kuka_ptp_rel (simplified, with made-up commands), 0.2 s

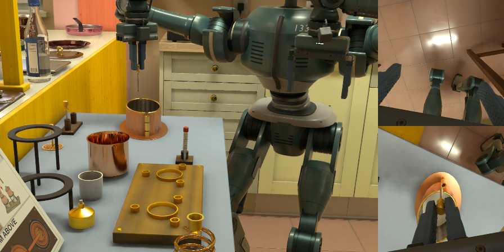R joints 138 75 -116 116 -70 103 -21, 357 -349 162, 0 1 -100, -87 49 0, 13. L joints 118 41 -98 97 -68 97 -124, 450 182 178, 0 0 -100, 0 -100 0, 110. Torso joints 254. Base. Camera 1533 378 427, -86 -41 -31, -44 90 2

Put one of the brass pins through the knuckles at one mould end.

R: PTP_REL {A1 -1.42, A2 0.77, A3 -0.42, A4 2.70, A5 -1.58, A6 -1.97, A7 1.58}
R: GRIP(10.4)
